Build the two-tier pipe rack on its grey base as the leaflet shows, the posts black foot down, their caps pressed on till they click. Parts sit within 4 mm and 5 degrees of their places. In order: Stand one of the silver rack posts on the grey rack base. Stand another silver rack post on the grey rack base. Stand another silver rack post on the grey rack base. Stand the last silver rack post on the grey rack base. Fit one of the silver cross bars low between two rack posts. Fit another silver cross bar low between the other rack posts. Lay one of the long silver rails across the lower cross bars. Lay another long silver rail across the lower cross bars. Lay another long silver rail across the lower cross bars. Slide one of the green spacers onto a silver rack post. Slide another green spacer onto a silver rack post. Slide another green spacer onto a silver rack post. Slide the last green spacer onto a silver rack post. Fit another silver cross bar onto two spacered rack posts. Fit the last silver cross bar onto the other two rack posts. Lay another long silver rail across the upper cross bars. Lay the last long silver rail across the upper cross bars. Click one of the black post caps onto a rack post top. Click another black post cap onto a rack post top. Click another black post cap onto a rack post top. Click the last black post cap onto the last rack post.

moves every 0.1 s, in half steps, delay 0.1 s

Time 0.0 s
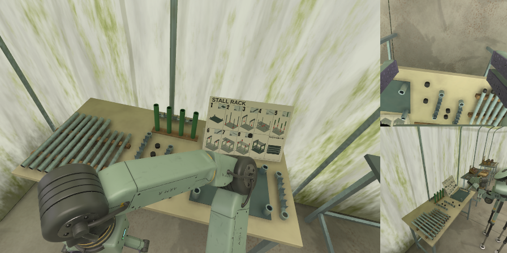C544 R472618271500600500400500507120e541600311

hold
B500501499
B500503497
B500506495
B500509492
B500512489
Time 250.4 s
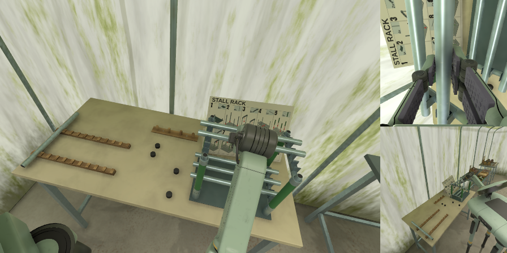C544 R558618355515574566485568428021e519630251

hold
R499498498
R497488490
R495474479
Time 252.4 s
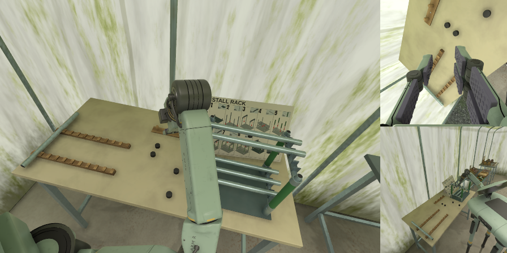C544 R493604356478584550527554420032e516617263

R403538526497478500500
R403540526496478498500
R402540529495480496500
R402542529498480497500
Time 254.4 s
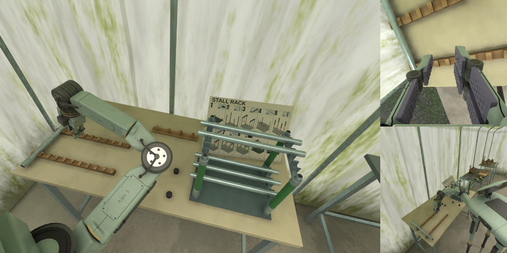C544 R390649385468593518581536454032e486620335

R407544526498482494500
R408544523498482494500
R407548521498482494500
R408548523498484494500
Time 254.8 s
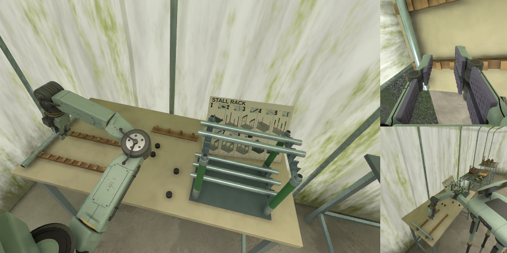C544 R369659390471595511588531465032e467621347

R412548522498484494500
R415546520498484494500
R437536516499486496500
R461524511500492497500
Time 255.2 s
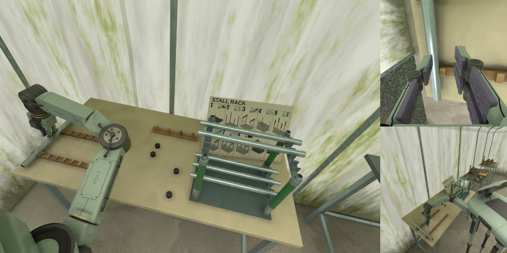C544 R350670394476597505594525476032e446625354

R482512506
R494504502
R501500502501500502500
hold
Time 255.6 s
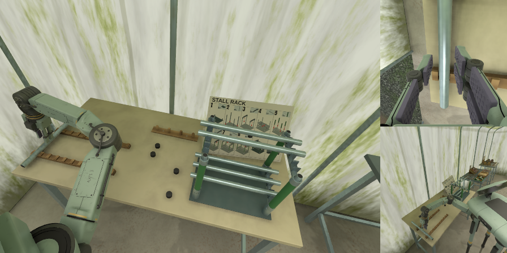C544 R344673395477597504595523479032e440627356

R501500502
R498510504
R496522505
R495530506500498500500
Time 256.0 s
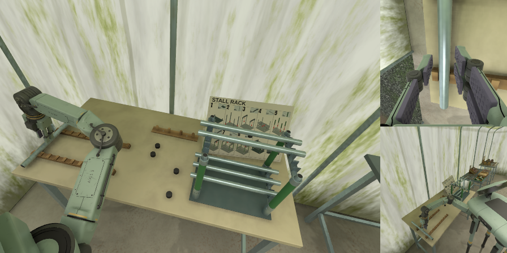C544 R344674396476597505595524479032e440627356

R492534506
R491534504
R491534501
R494530502
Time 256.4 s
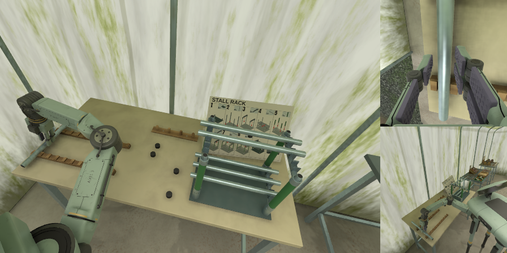C544 R343681397476597504595524480032e439631357

R494522502
R496512501
hold
hold
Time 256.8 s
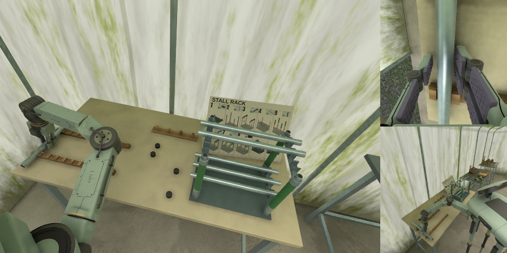C544 R342686397476597505595524480032e438633357

hold
hold
hold
R502500499
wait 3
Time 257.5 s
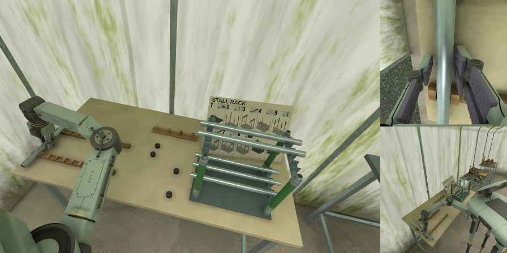C544 R342686397476597505595524480032e439633357

R500500500500500500468
hold
hold
hold
hold
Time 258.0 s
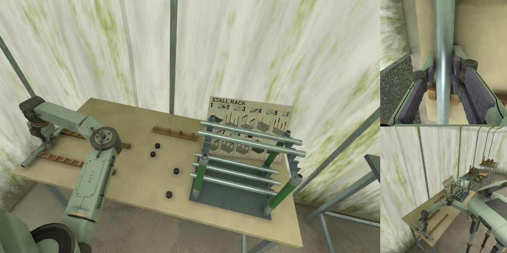C544 R342686397476597505595524480021e439633357

hold
hold
hold
hold
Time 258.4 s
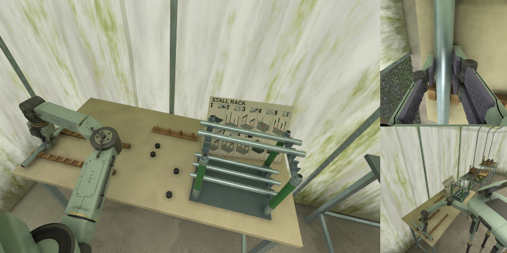C544 R342686397476597505595524480021e439633357

hold
R500484500
R500466500
R504440499503500500500
R514422495503502498500
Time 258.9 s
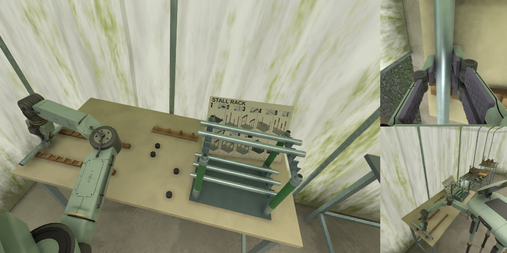C544 R342681397476597504595524480020e438632357

R541422485502506496500
R566426474502508496500e556460482
R582436470503508498500e575468477
R588442468502510499500
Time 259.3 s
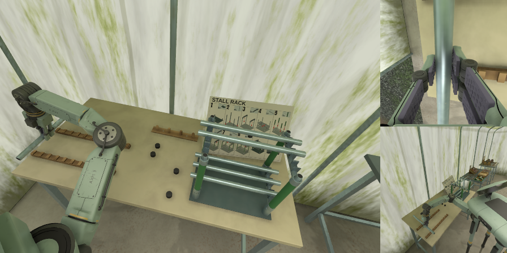C544 R352665393478597508594523476020e445623354

R591450466502510499500
R593452464500510500500
R594454463500510500500e585510470
R594456463501508502500e582520470
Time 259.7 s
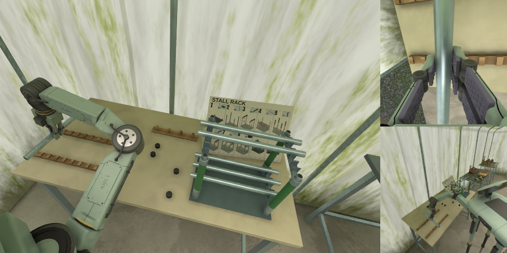C544 R371654386479597511592524470020e463617347

R596458465502510503500e584510459
R597456464501510502500e581496448
R596456465502510503500
R598456465501512504500
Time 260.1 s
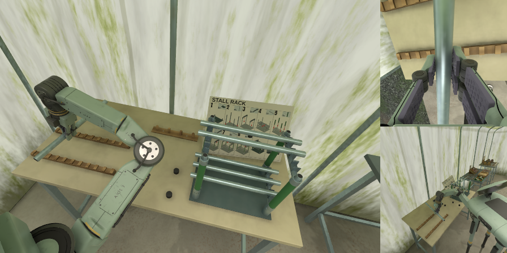C544 R392645378477596514589526464020e481619338

R598456465501512504500
R598456465501512504500e568494423
R594456466504512505500
R595454468504514505500
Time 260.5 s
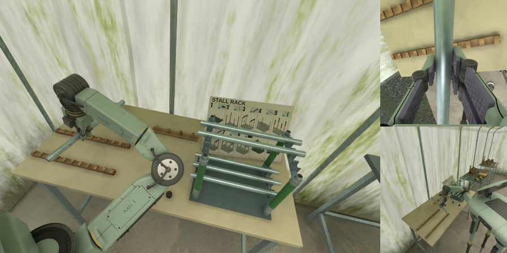C544 R412636371475595517585530456020e497618324

R595454468504514505500
R596454469502514506500
R599452470504514505500
R598452471505516506500e537504421
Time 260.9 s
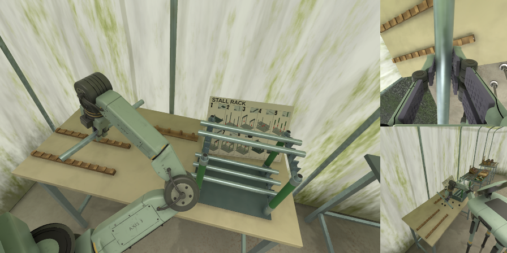C544 R432626364473594523578535449020e508620308

R596452472505516506500e530490409
R599452472505518506500e524482403
R599452472505518506500
R597452474506520505500e511490417
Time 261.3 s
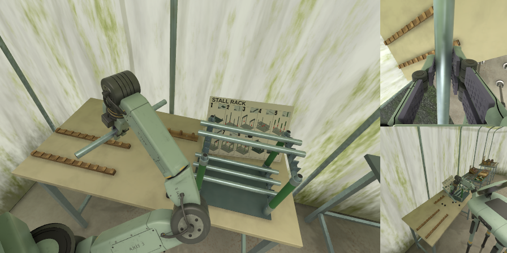C544 R453616358471591529569541441020e514619290

R597454476506520505500e503482416
R596454475506522505500
R600456477506524505500
R599460480506524505500
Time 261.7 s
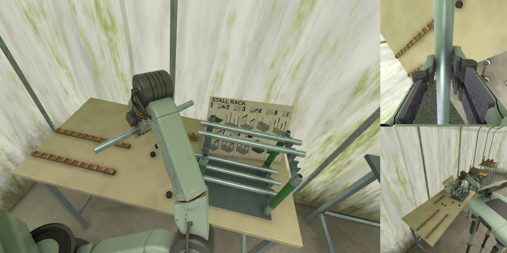C544 R474606352472588537557547433020e516617273

R600462481508524504500e491484440
R602464480508528504500e487480438
R605468481508530504500
R605474485509532506500
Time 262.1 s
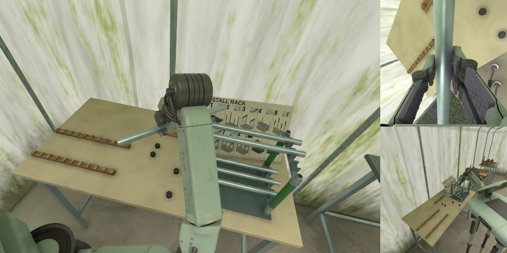C544 R496598348476585547542552426020e515614261

R611480486511534505500
R611486486510536503500
R609498487510536503500
R607508491511538502500
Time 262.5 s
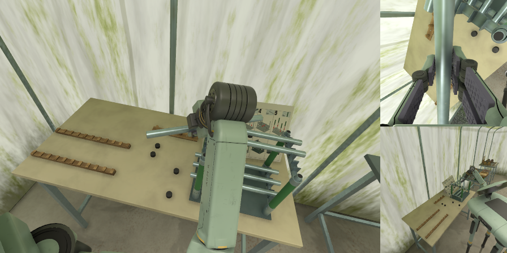C544 R519595345486581557520559422020e514614254

R607520491510538500500
R604528493508538501500
R596538496507536500500
R591544496509534499500e509534479
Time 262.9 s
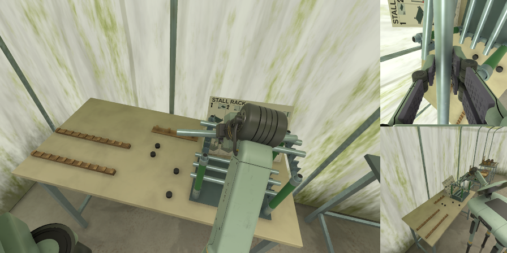C544 R542600343501577564498564423020e514618249

R568538498506526498500
R544528500504518499500
R517514503502508499500
R504504502
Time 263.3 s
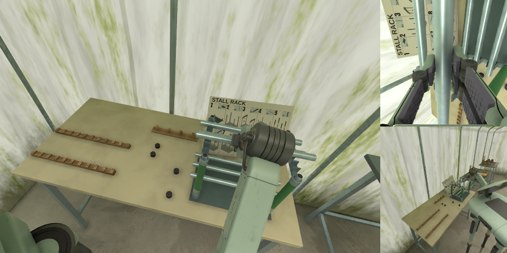C544 R555607343512574566485567427020e515623245

hold
hold
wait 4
R499508498501500502500
R499520498502498503500
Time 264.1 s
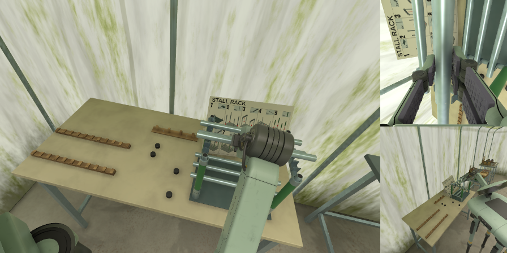C544 R555607343513574566485567427020e515624245

R502526499501496504500
R500528500501496504500
R500526500
R499522498
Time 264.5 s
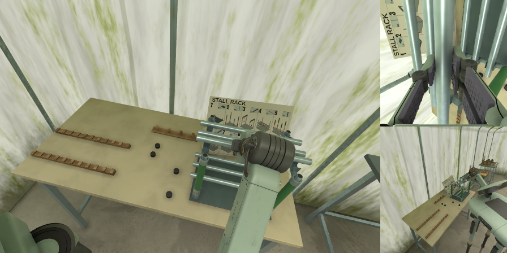C544 R555612343509574567485567428021e516628244

R500520497
R500514500
hold
R500502503
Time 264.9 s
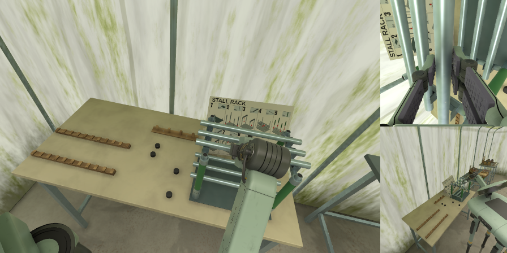C544 R555617342509574567484567428020e517631242

hold
hold
R500506500
R500510500
R501512502
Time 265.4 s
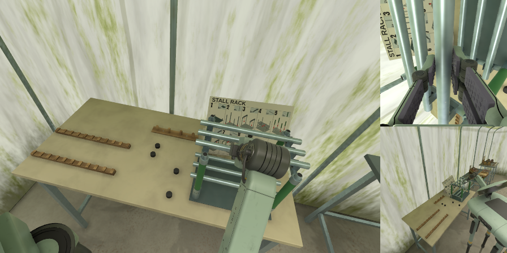C544 R555617343509574567484567428020e517631242

R500512503
R502514503
R502514503
hold
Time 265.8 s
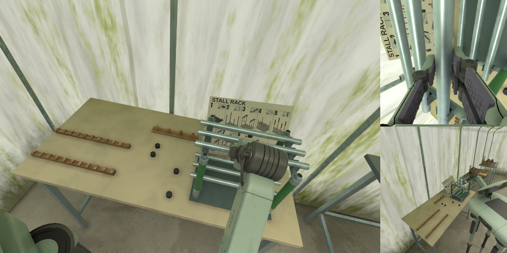C544 R555618342510573567485568428020e517632241

hold
R501500504
R500486503498500501500
R500466503
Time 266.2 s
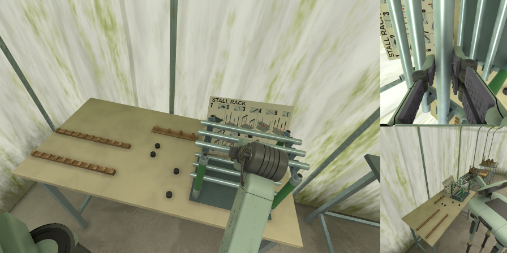C544 R555618342509574567484567428020e517632241

R499452498502500499500
R499456498
R500466500500500500500
R501480502
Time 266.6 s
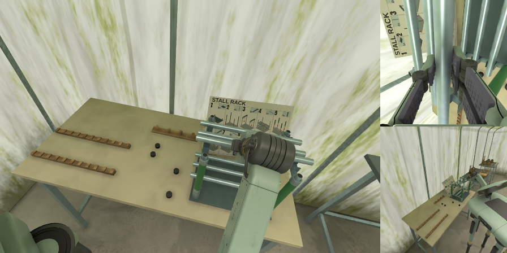C544 R554610343509574567484567428020e516626244

hold
R500498500499500498500
hold
R499500498
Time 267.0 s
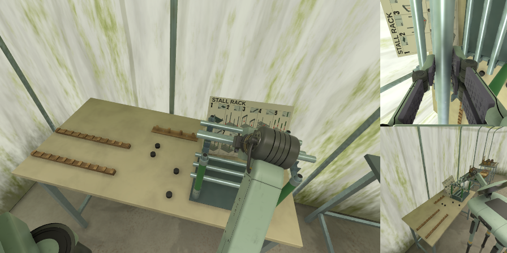C544 R555608343509574567484567428020e516624245

R500510500501498502500
R501520502502494506500
R501526502500492507500
R503528500500494507500
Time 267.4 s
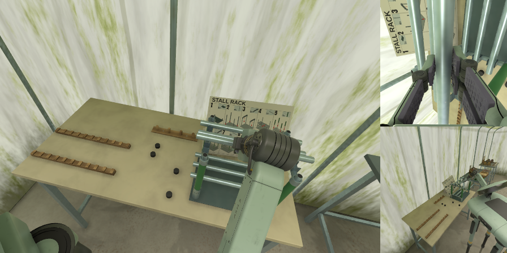C544 R555610343506574567484567428020e516626245

R500524500
R500526500
R500522500
R500516500501498502500
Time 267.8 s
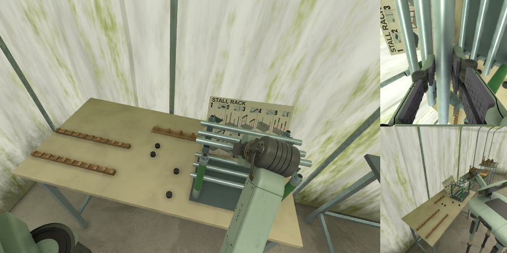C544 R555615343503574567484567427021e517630244

hold
hold
hold
R500504503
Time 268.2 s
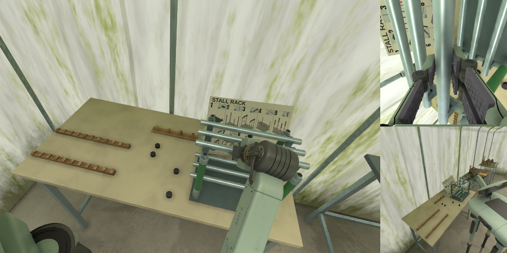C544 R555618343502574567484567427020e517632244

R500510503
R501516502
R501518502
R502520503
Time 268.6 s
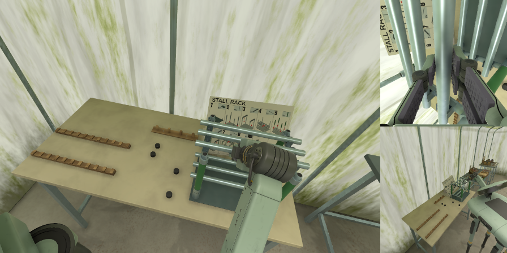C544 R555618343503573568485568428020e517633243

hold
hold
R502506503
R502490503
R500472503500500500500e502484516
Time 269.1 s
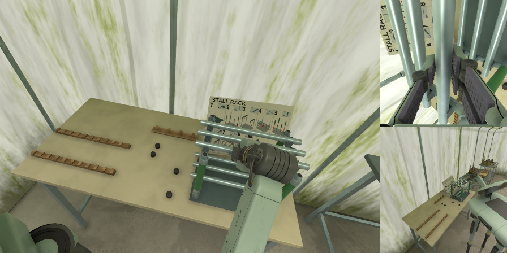C544 R555618342502573568484568428020e517633243

R497456500
R499456498
R501464502498500501500
R501478502
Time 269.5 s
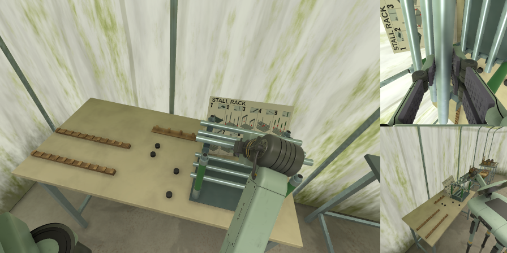C544 R555611343502573568484567428020e517628246

hold
hold
hold
hold
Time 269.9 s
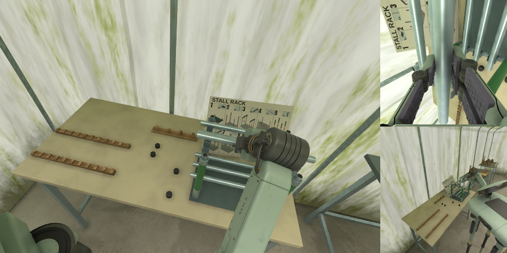C544 R555609343501574568484567427020e517626248

hold
R502500499
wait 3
R500510503500496500500
R500520503501494504500
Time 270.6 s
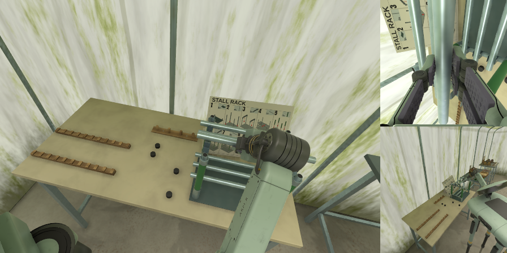C544 R555609343501574568484567427020e517626248

R501528504502494506500
R500528503501496504500
R498526501500496503500
R500526500
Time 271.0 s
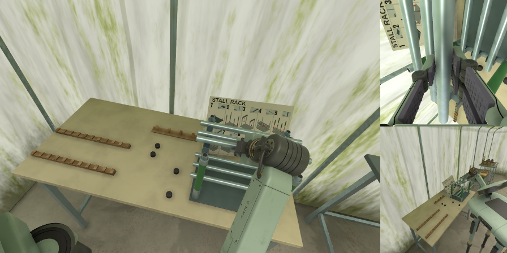C544 R555614344497573568485567427021e518630248

R503524500501500504500
R501520502
hold
hold
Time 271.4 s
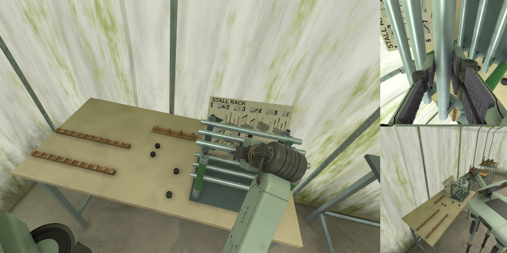C544 R555618343495573568484567427020e518633246

hold
R501508504
R499514506
R500520507
R502524506
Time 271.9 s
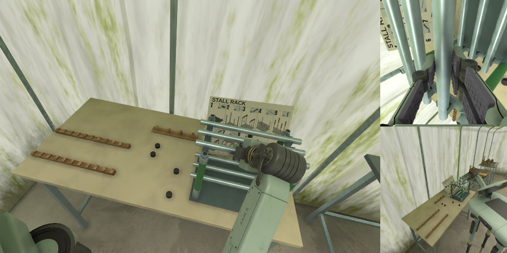C544 R555618343495572569485568428020e518634246

R503526508
hold
hold
R502512506
R502496506
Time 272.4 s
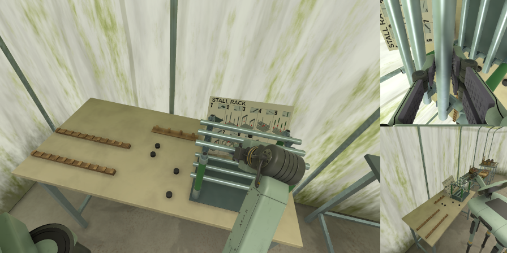C544 R555618343496572570485568429020e518634245

R501478504500500500500
R498460501
R497454502
R500464503497500500500
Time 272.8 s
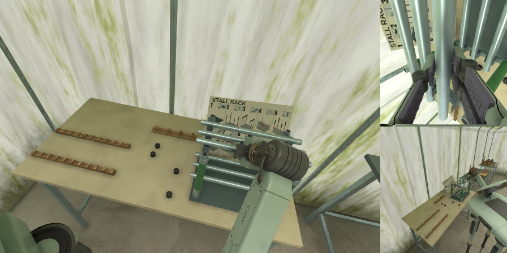C544 R555614343496572569484568428020e518631247

R501480502
hold
R500498500
hold
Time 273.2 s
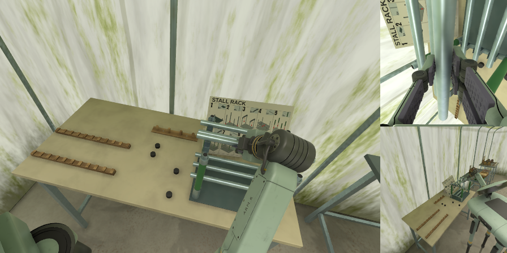C544 R555610344495573568484567427020e517626250

hold
hold
R498504494
R497510490
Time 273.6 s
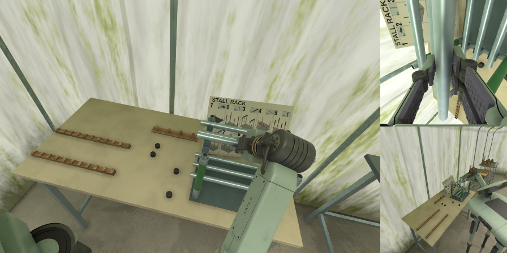C544 R555610344495573568484567427020e517626250

R497514490
R498516494500498500500
R499518496
R500518497
